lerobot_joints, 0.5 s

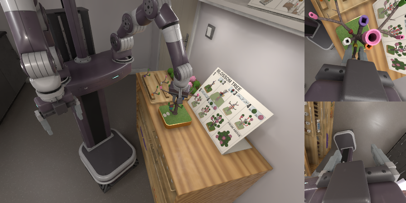R joints 15 1 17 126 0 36 -15, 324 -257 268, 0 0 -100, 0 -100 0, 94. L joints 0 43 3 101 -24 46 137, 445 255 175, -17 30 -94, 88 47 -1, 22. Torso joints 769. Base. Camera 788 -317 701, -52 56 -65, 70 71 6
{"right_j1.pos": 14.6, "right_j2.pos": 0.6, "right_j3.pos": 17.5, "right_j4.pos": 125.9, "right_j5.pos": 0.0, "right_j6.pos": 36.0, "right_j7.pos": -14.7, "right_grip.pos": 100, "left_j1.pos": 0.0, "left_j2.pos": 43.0, "left_j3.pos": 2.6, "left_j4.pos": 101.4, "left_j5.pos": -24.5, "left_j6.pos": 46.0, "left_j7.pos": 137.0, "left_grip.pos": 23, "t1.pos": 768.8, "forward.pos": 0.0, "left.pos": 0.0, "turn_left.pos": 0.0}

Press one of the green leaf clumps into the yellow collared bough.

{"right_j1.pos": 14.7, "right_j2.pos": 0.6, "right_j3.pos": 17.5, "right_j4.pos": 126.0, "right_j5.pos": 0.1, "right_j6.pos": 36.0, "right_j7.pos": -14.7, "right_grip.pos": 100, "left_j1.pos": -1.3, "left_j2.pos": 39.0, "left_j3.pos": 2.1, "left_j4.pos": 103.7, "left_j5.pos": -23.1, "left_j6.pos": 48.1, "left_j7.pos": 136.6, "left_grip.pos": 23, "t1.pos": 768.8, "forward.pos": 0.0, "left.pos": 0.0, "turn_left.pos": 0.0}
